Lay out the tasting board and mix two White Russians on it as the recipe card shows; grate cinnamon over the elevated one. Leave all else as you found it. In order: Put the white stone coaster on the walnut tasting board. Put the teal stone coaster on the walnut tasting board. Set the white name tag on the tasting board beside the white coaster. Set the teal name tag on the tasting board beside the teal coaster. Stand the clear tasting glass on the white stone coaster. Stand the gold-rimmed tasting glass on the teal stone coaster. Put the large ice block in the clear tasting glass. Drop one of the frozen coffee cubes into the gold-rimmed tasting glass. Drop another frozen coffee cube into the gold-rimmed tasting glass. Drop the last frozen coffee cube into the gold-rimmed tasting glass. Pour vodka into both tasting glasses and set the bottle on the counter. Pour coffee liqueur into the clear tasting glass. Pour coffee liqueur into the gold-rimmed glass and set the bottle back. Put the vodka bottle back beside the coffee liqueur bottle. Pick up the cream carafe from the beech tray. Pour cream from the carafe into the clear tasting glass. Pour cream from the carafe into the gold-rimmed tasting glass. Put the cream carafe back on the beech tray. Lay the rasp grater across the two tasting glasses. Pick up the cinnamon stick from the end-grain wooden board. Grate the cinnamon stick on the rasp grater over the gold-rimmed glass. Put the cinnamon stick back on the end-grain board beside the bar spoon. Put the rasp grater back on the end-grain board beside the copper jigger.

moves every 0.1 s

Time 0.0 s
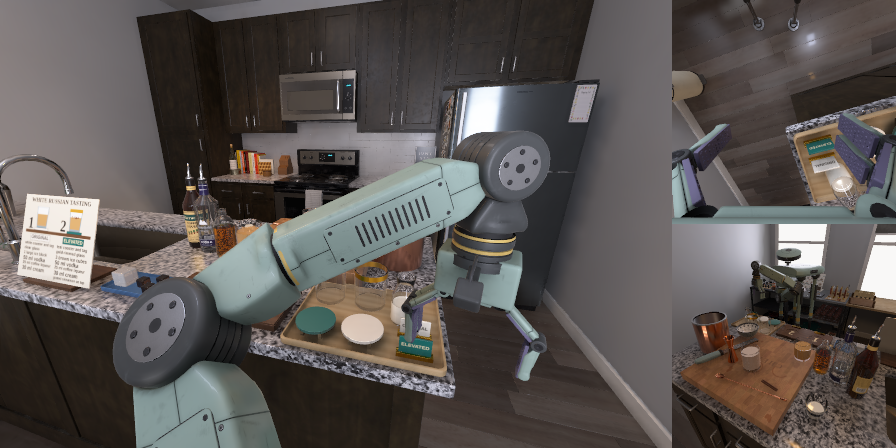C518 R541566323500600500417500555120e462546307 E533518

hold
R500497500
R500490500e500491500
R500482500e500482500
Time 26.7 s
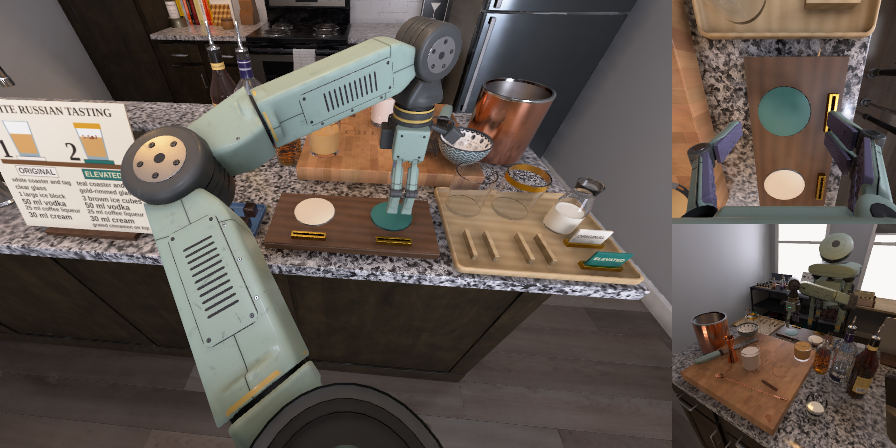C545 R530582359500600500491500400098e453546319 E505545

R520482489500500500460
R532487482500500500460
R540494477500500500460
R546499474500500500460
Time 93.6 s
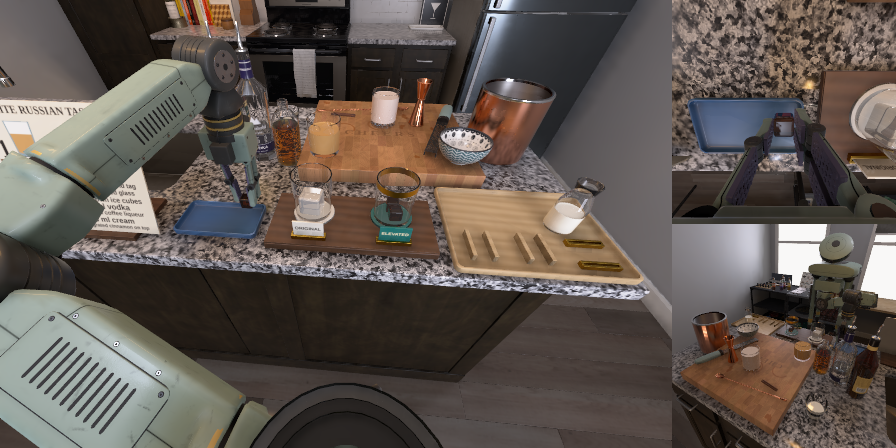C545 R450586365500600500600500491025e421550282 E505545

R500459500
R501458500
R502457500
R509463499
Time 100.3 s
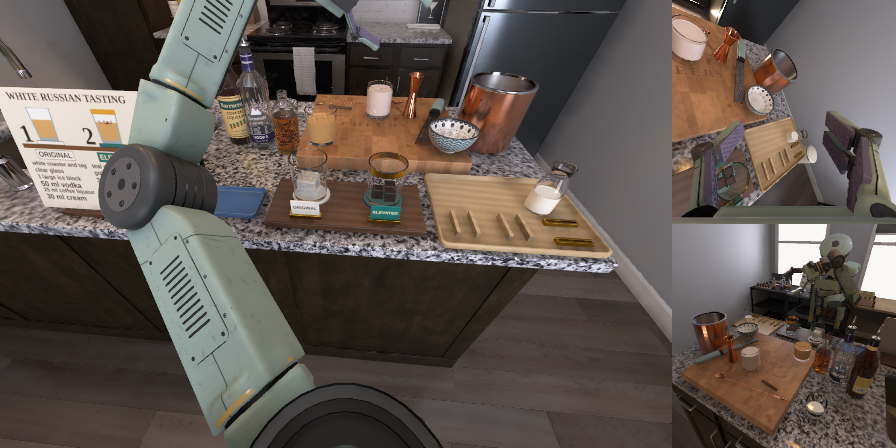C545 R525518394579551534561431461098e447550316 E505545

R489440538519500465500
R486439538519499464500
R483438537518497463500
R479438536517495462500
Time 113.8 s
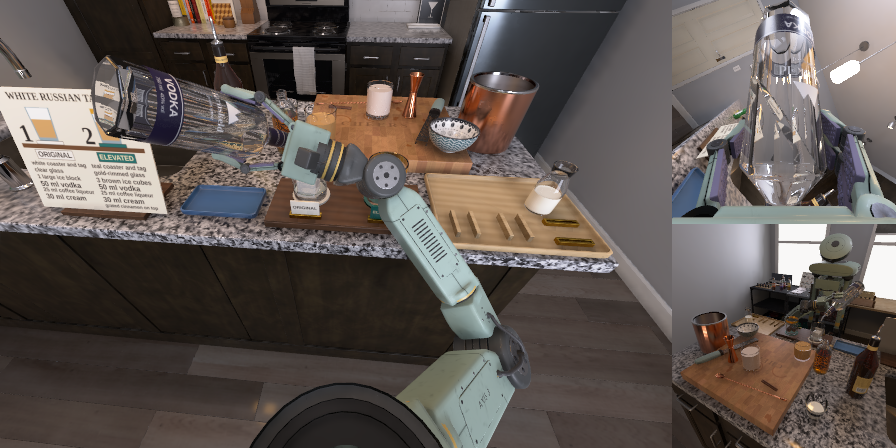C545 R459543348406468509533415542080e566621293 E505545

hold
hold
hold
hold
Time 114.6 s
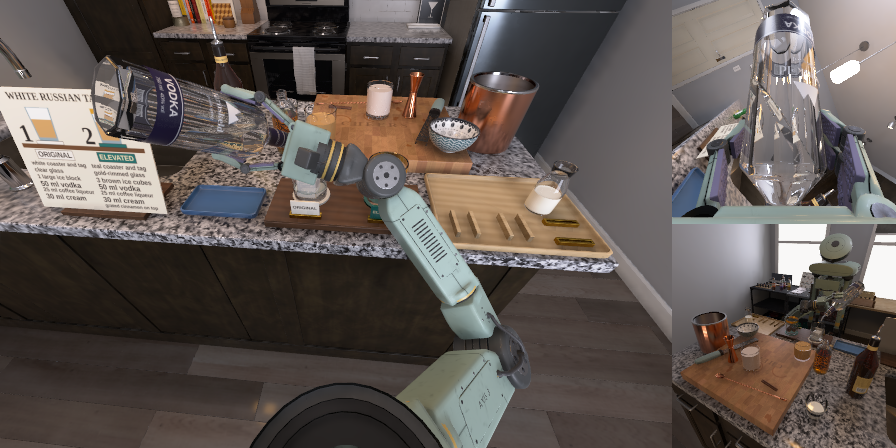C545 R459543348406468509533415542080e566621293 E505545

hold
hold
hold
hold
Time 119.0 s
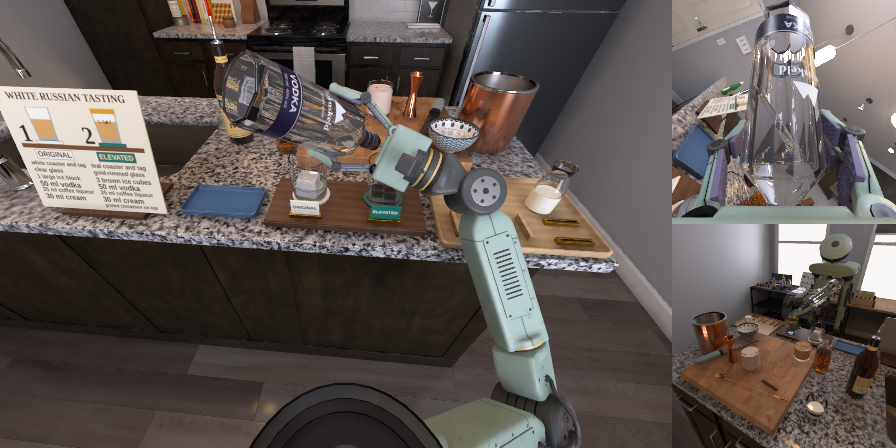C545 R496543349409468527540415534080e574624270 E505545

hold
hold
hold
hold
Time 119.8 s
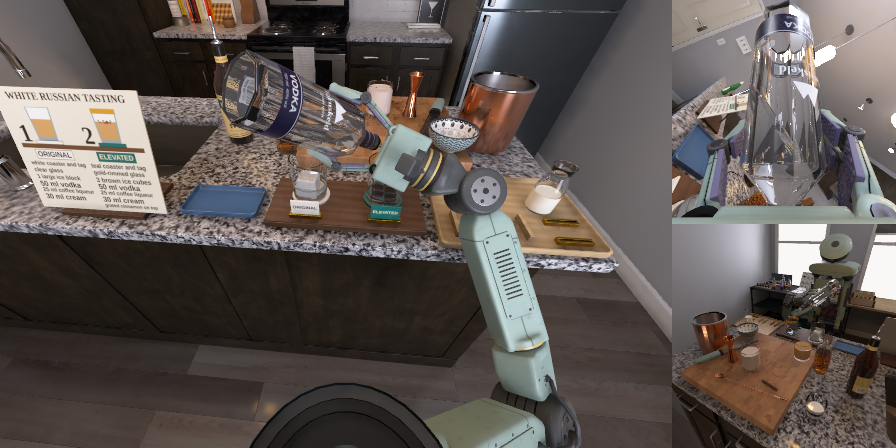C545 R496543349409468527540415534080e574624270 E505545

hold
hold
hold
hold
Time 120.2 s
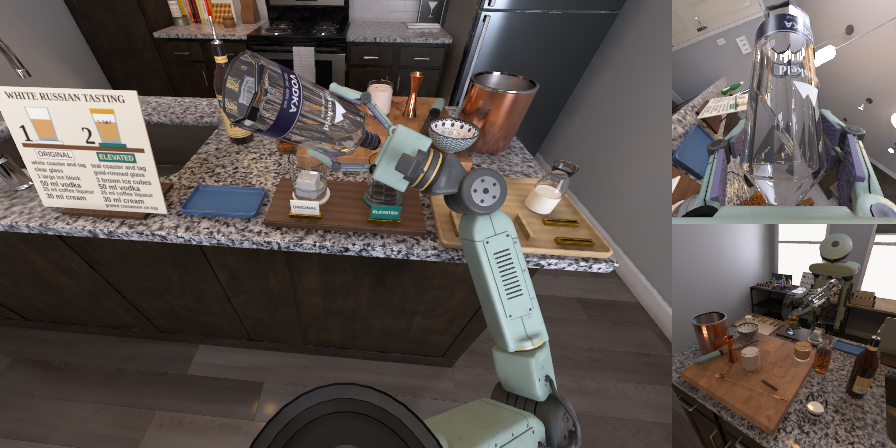C545 R496543349409468527540415534080e574624270 E505545

hold
hold
hold
hold
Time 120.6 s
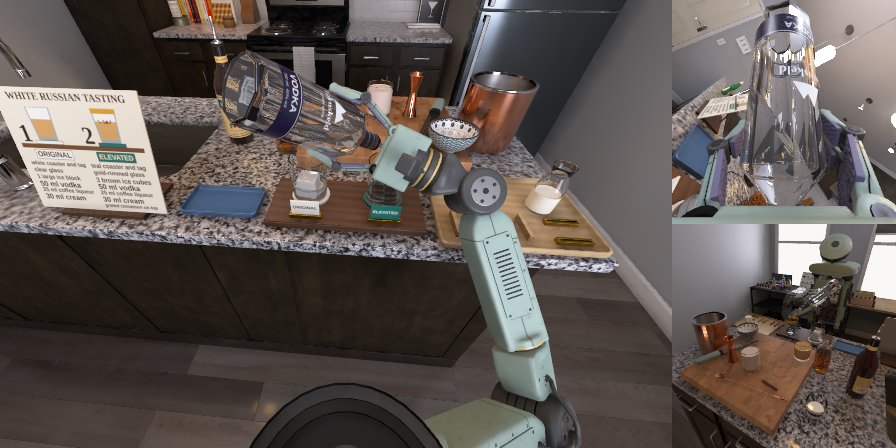C545 R496543349409468527540415534080e574624270 E505545

hold
hold
hold
hold
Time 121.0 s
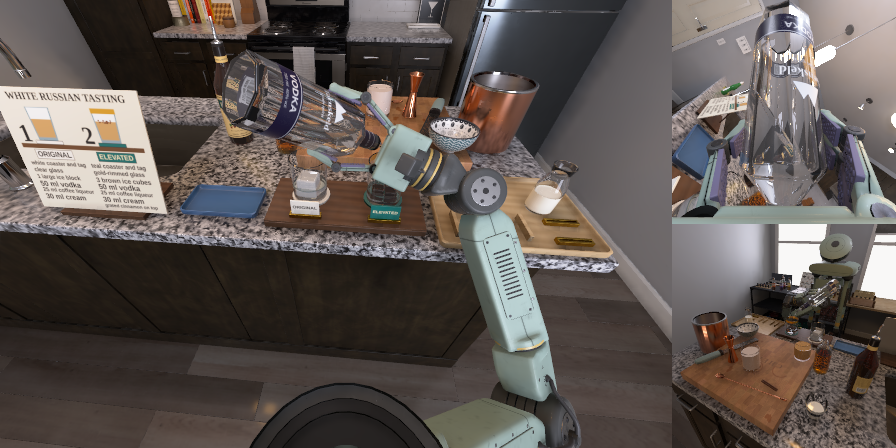C545 R496543349409468527540415534080e574624270 E505545

hold
hold
hold
hold
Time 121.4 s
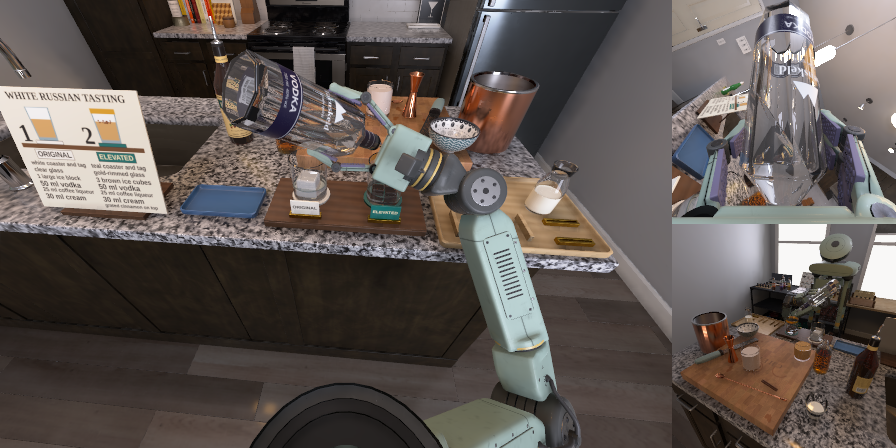C545 R496543349409468527540415534080e574624270 E505545

hold
hold
hold
hold
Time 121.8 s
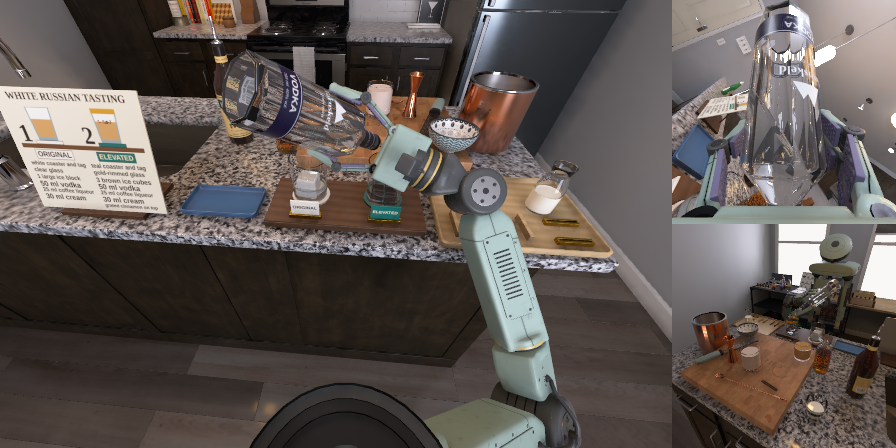C545 R496543349409468527540415534080e574624270 E505545

hold
hold
R499500499500500500500
R496505497503500496500
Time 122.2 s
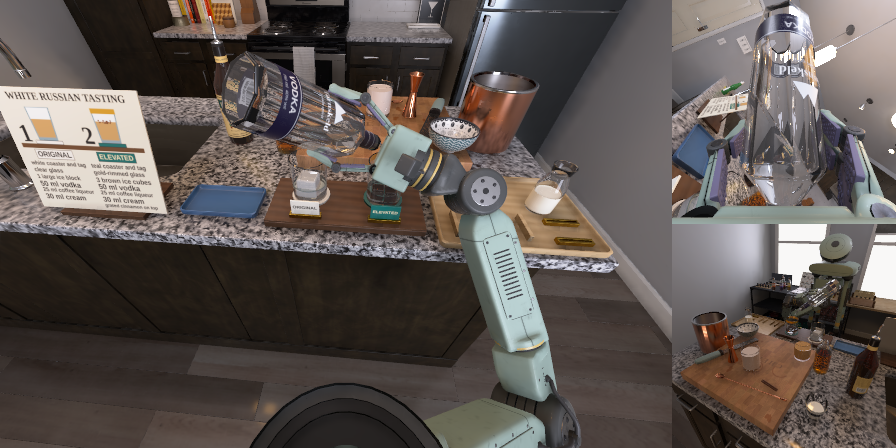C545 R496544349409469527539414534080e574624270 E505545

R493513494508500491500
R489523490513500485500
R487531488517500481500e501498497
R488533489519499478500
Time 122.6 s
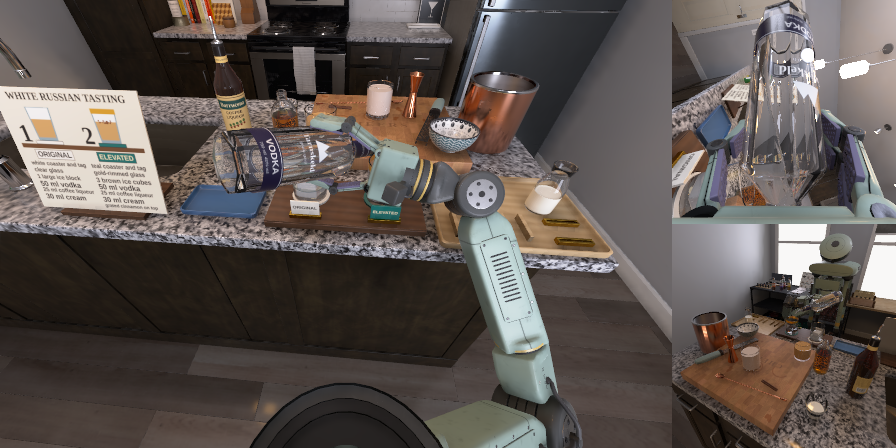C545 R491555345403487522517402514080e574625270 E505545

R491529492519499477500
R494518495519500477500
R497506497519500478500
R500497501518500479500e515465509
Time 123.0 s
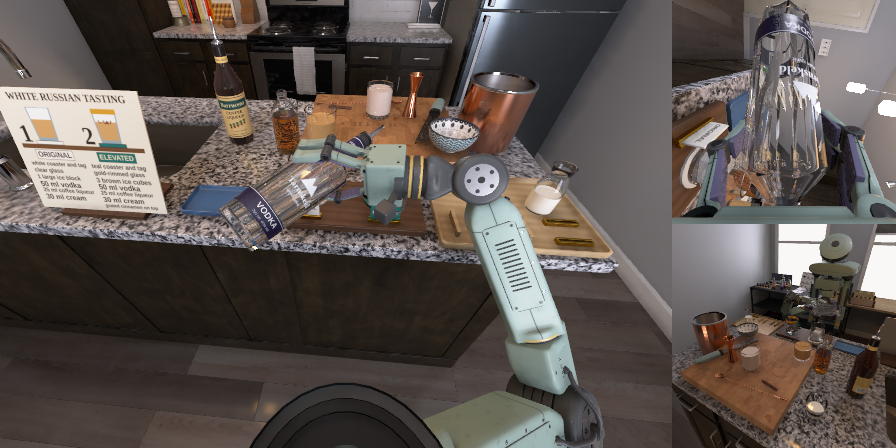C545 R489562343404515522481403484080e578617272 E505545

R501493507518500479500
R492488516518500480500
R479484525518500481500
R468483532517500482500
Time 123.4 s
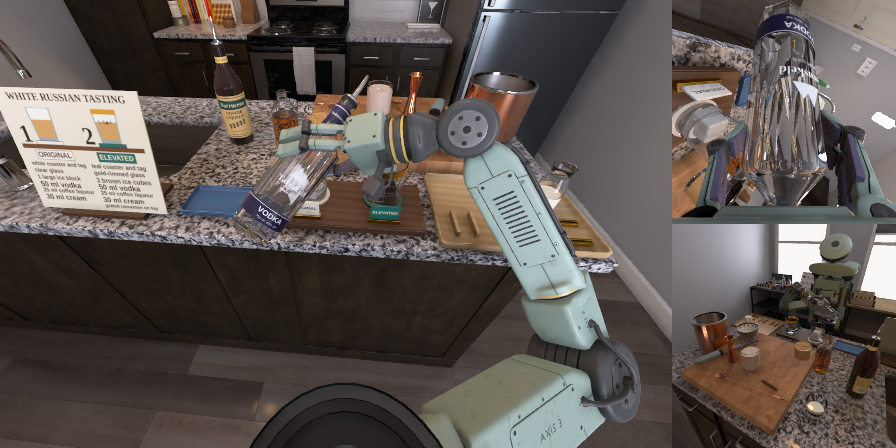C545 R485558350411535528456419462080e582598281 E505545

R463484537517500482500e491440540
R460487538516500482500
R460491538515499483500
R458494538515498484500
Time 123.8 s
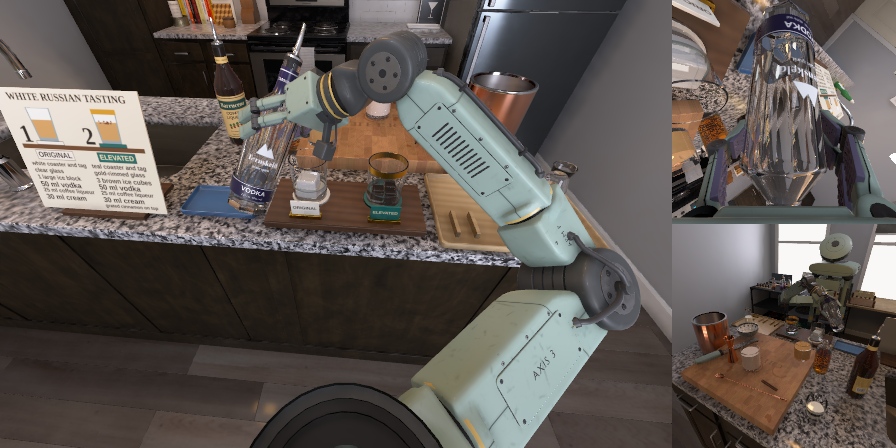C545 R469554366423551538437447444080e576574298 E505545

R459497538514497485500
R458499538515496486500e465466534
R458500537515495486500
R458503536515495486500
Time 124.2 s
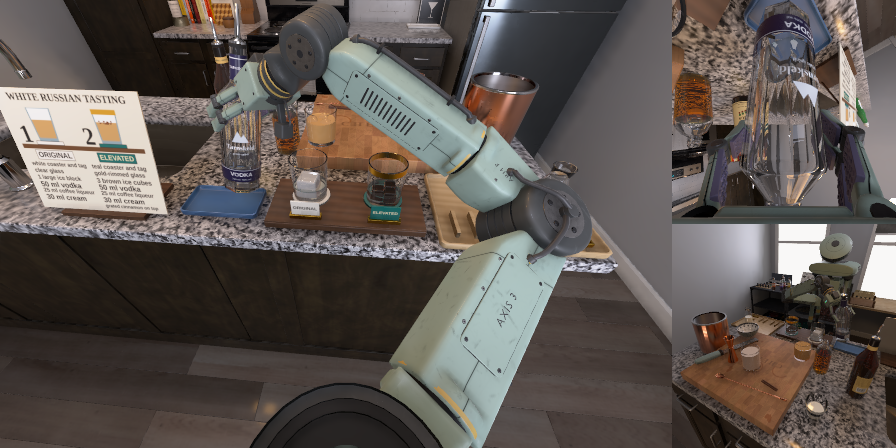C545 R451554381433558546431476431080e562560312 E505545

R458504535514495487500
R459506533511496491500e461486524
R462506529506497495500e463491521
R465507526503498498500e464497520
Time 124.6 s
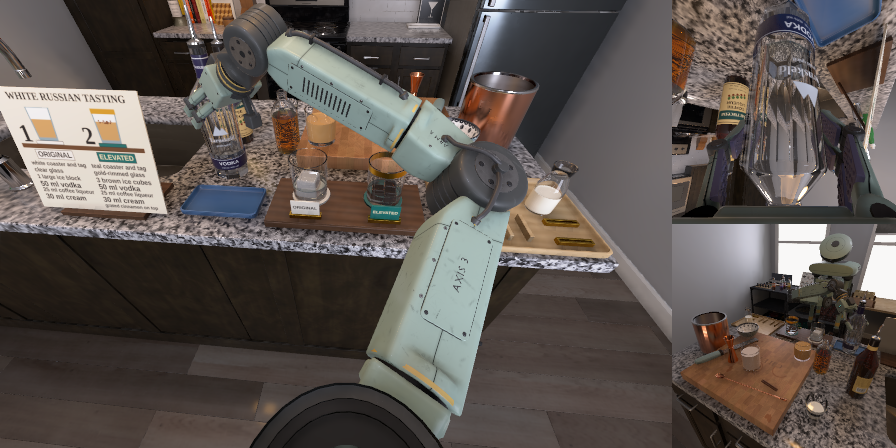C545 R432557397439560552434498425080e545554323 E505545

R468508522501498500500e468501517
R472509519
R476508516
R478507513
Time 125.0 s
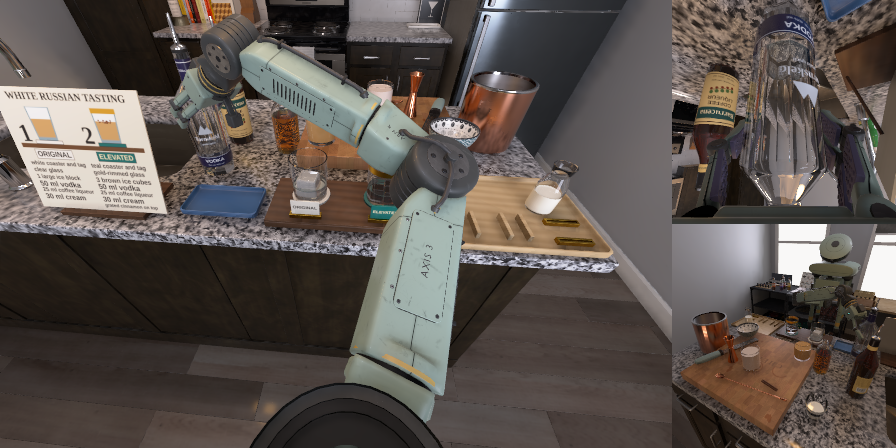C545 R420561404438560551435499424080e533555329 E505545

R480508510
R484508508
R488507506
R492506503
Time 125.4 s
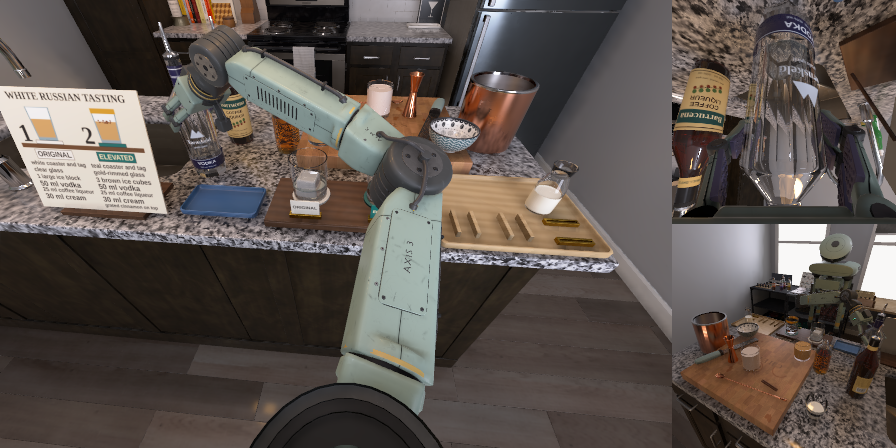C545 R414565408438560551435498424080e526557332 E505545

R496505502
R499504500
R500502499
R501500499500500499500
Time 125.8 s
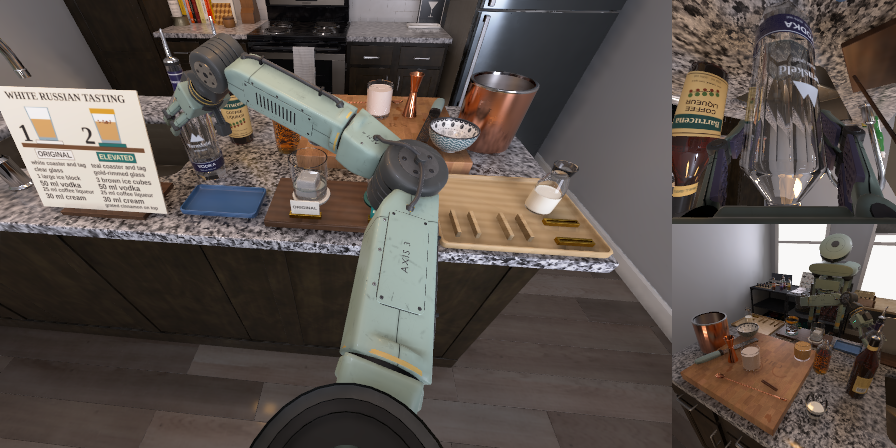C545 R413567408438560551435499424080e525558333 E505545

Re500495499
hold
R500498499501500500500
hold
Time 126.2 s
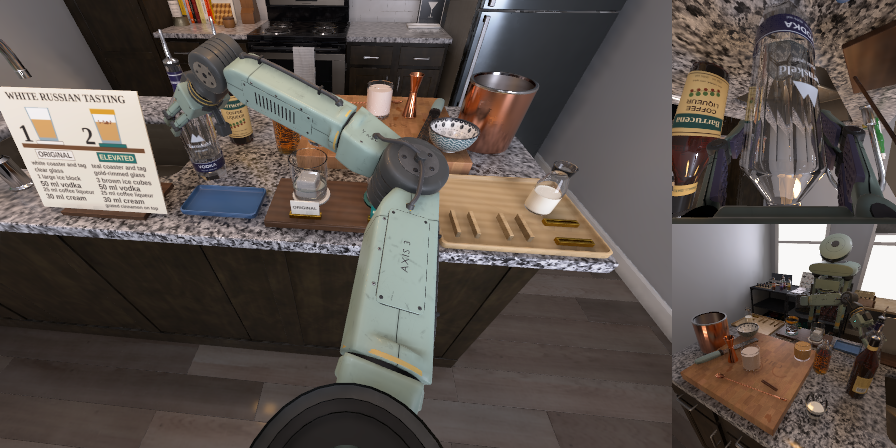C545 R413567408439560552435500424080e525557333 E505545

hold
R501500500500500500518
hold
hold
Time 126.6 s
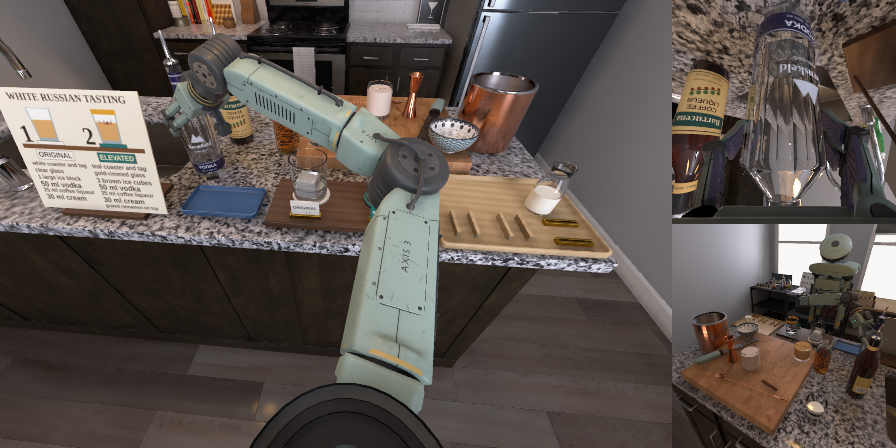C545 R413567409439560552435500424090e525557333 E505545

R500502500
hold
hold
R500500499
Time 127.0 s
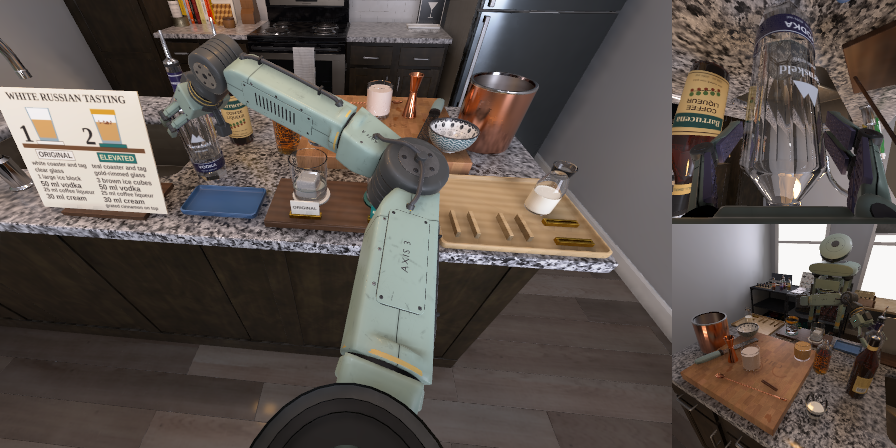C545 R413567408439560552435500424098e525557333 E505545

R501499499
R503497498
R509490493
R516484488
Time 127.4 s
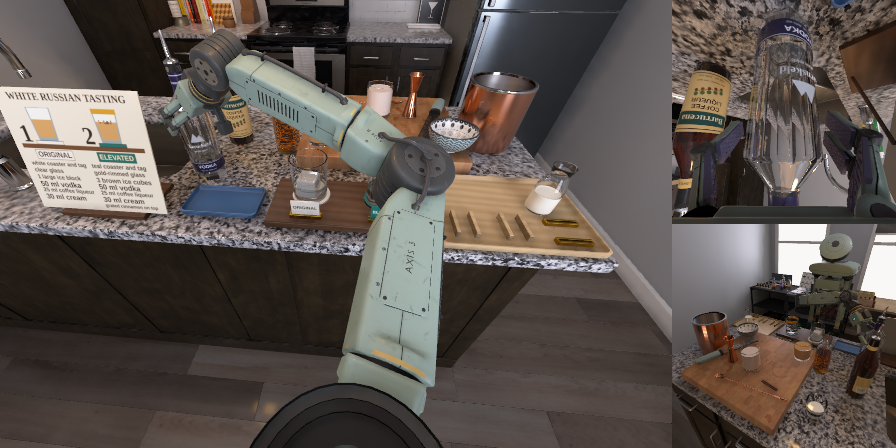C545 R415565406439560552435500424098e527557332 E505545

R524480485
R531479487500501500500e525490488
R536482500501503501500e526493487
R540486516501505502500e521498490
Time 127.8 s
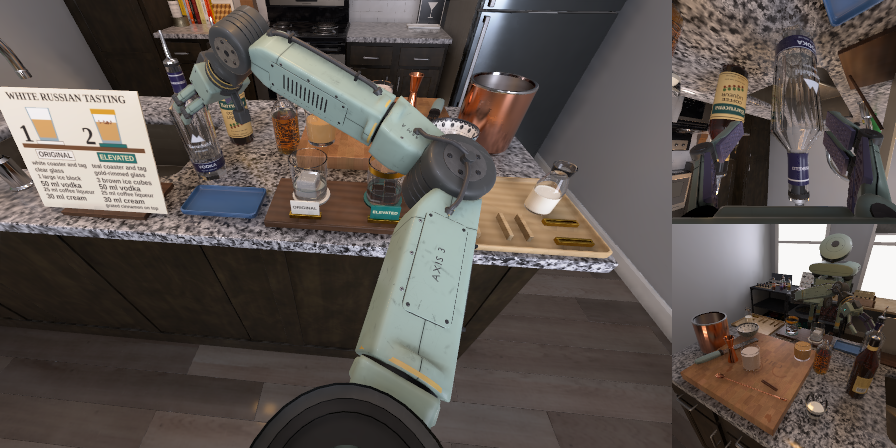C545 R429556404440559554433500426098e537553328 E505545

R534493534501505502500e509505497
R525497545502506502500e495504504
R514502551502506501500e483505509
R505505555502506501500e472505513
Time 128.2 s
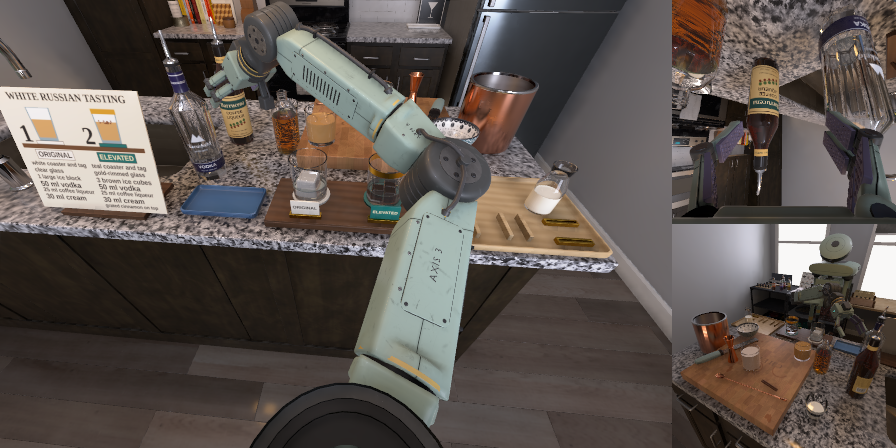C545 R438555423443556560427500431098e536555328 E505545

R494510554502504501500e463507516
R487512550502504501500e457507516
R485510538e461505512
R487507524e471503507
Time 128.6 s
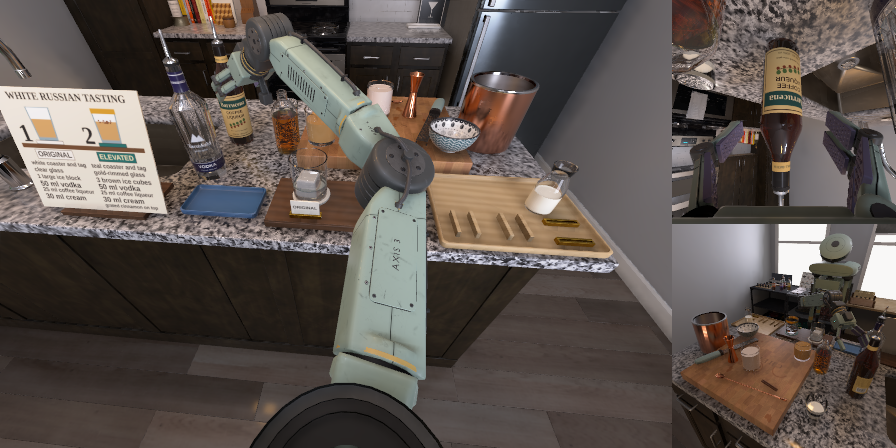C545 R435559440445555563425500434098e520558334 E505545

R492503512
R495502505
hold
R499501501
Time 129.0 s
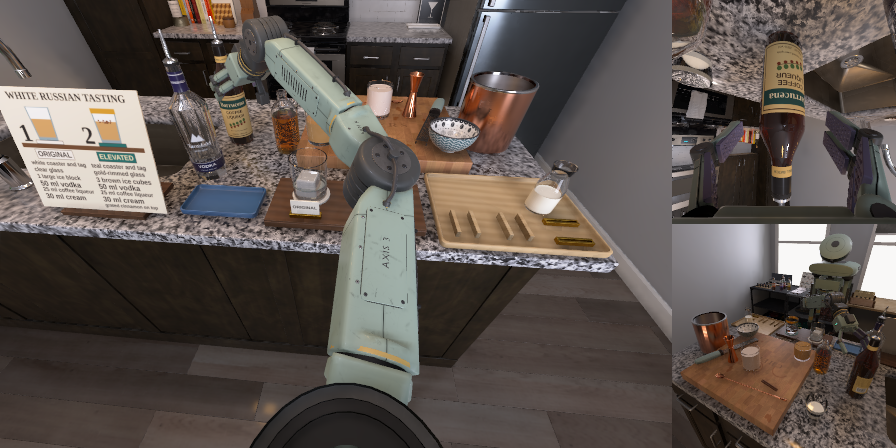C545 R432560443445555563424500434098e515558335 E505545

hold
hold
hold
R497504505
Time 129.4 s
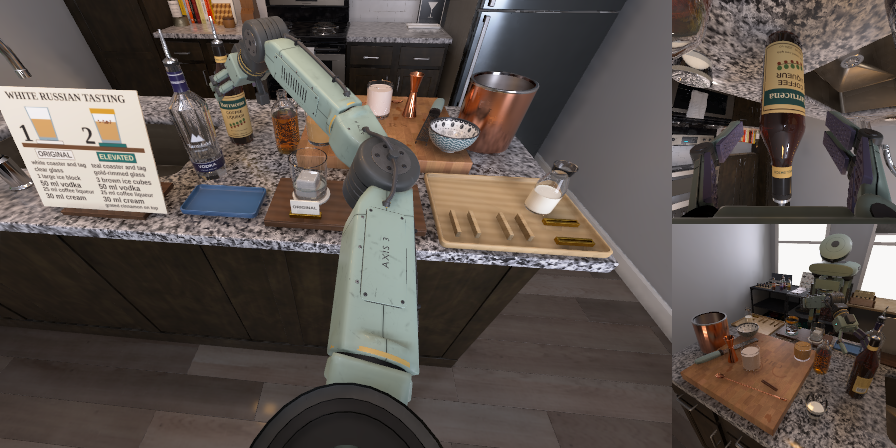C545 R432560443445555563424500435098e515558335 E505545

R492509510
R486515516
R483518520
R483519521
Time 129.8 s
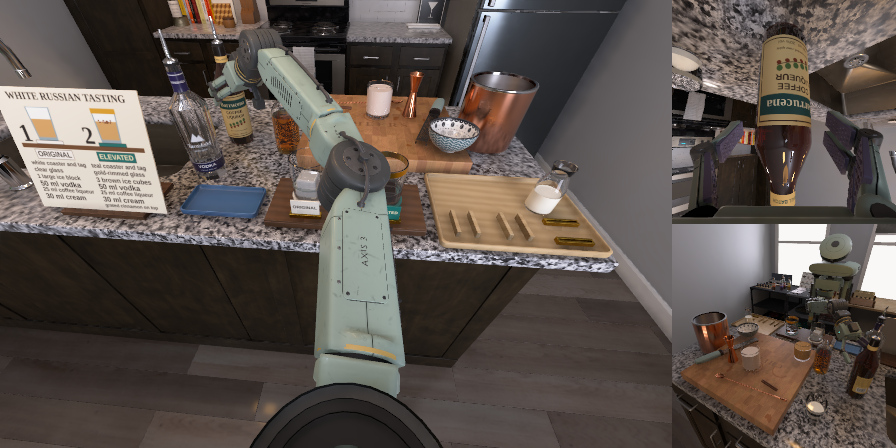C545 R426567450445555563425500434098e505560337 E505545

R484518520
R487513515
R491508509
R497503505
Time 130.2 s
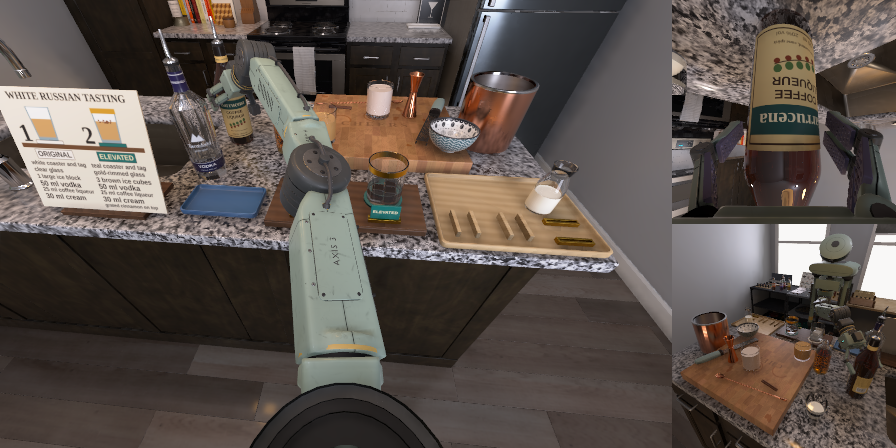C545 R422572456445555563425500434098e491561337 E505545

hold
hold
hold
hold
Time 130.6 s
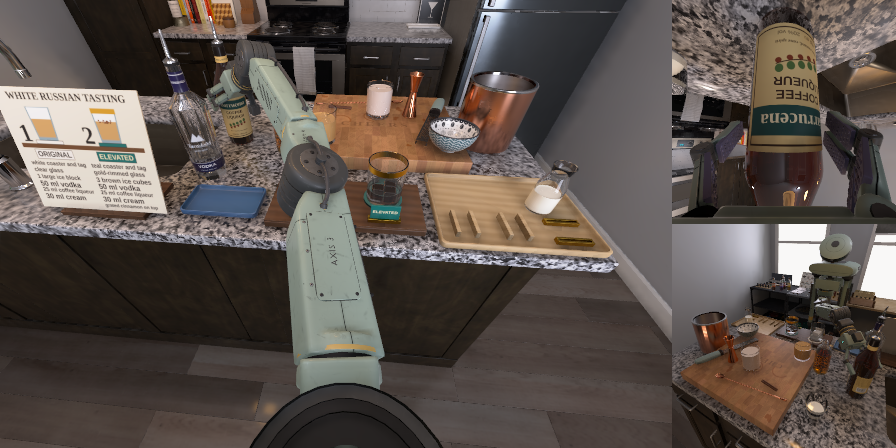C545 R422572456445555563424500435098e489561336 E505545

R500500500500500500466
hold
hold
hold
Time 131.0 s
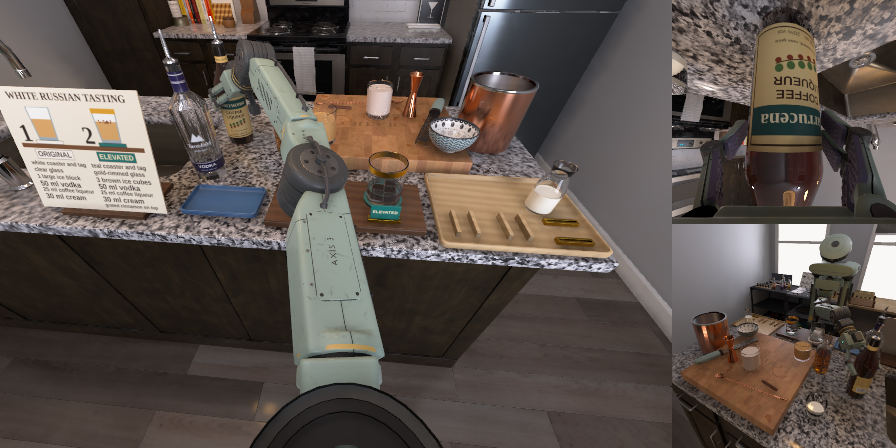C545 R422572456445555563424500435084e489561336 E505545

hold
hold
hold
hold
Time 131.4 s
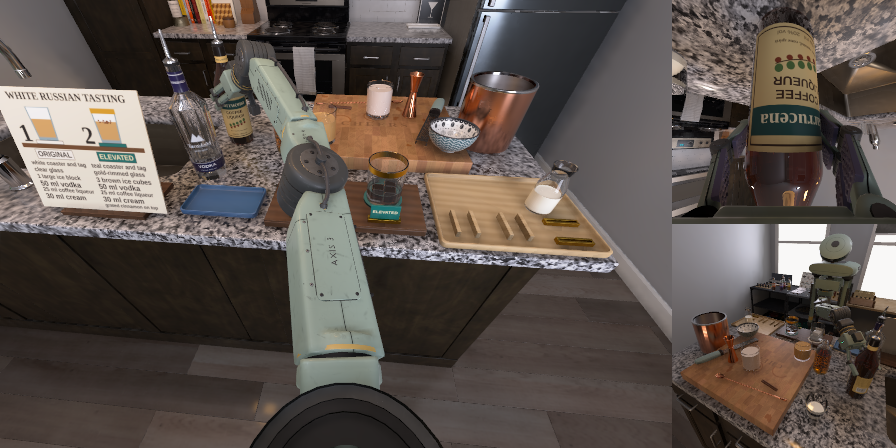C545 R422572456445555563424500435077e489561336 E505545

R500499500
R500497500
R500493499
R502489495
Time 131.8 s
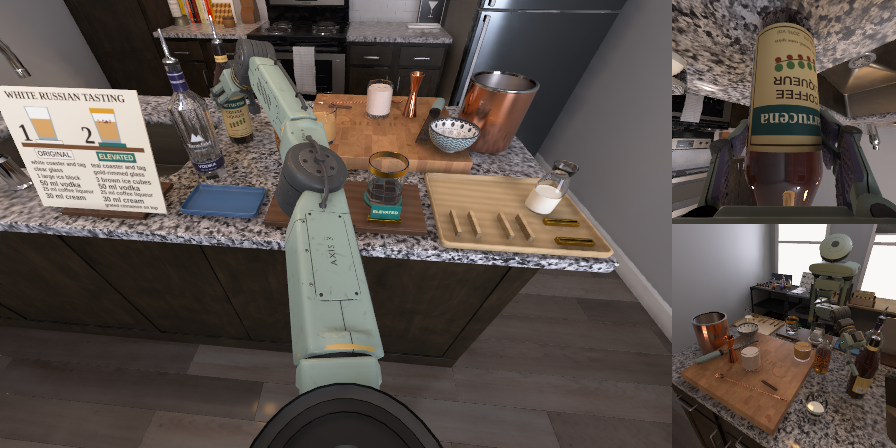C545 R422572456445555563424500435077e489561336 E505545

R505484489
R509480482
R512479477e545495499
R513481473e547493497
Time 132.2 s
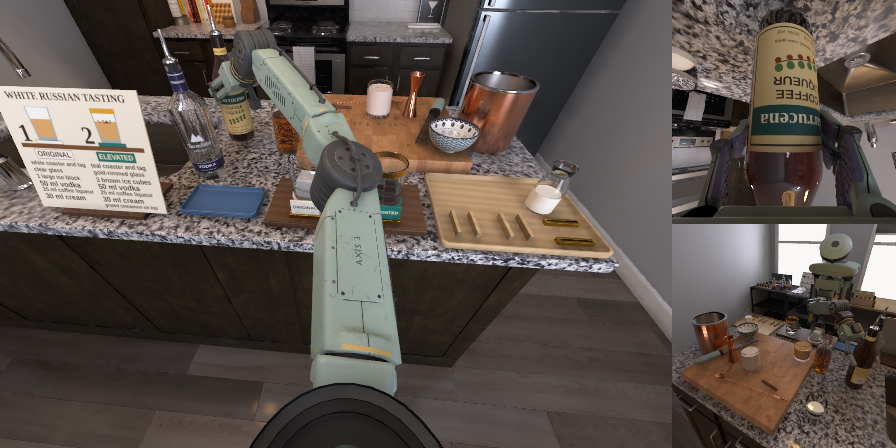C545 R426566448446555564424500435077e502560336 E505545

R514481469e545492495
R515481466e544493492
R517480463e543492490
R519480460500500501500e543490487
